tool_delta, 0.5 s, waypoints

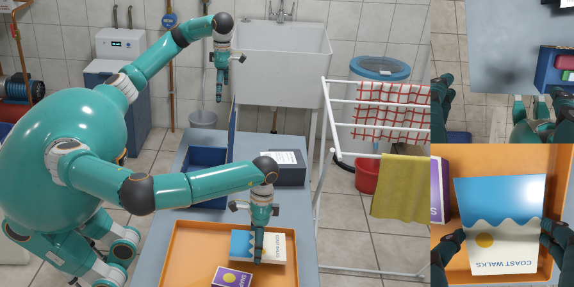R 129 857 923, 0 100 1, 9 -1 100, 100, tips 0 -59 146, 12 58 147, -12 58 147. L 32 668 1492, 0 100 0, -11 0 -99, 126, tips 0 75 145, 12 -74 147, -12 -74 147. Base. Camera 902, 1 51 86, 100 -2 0

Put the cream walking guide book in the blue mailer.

R578521446500500467485t500522500i500483501m500483501 L499500500 B500500500
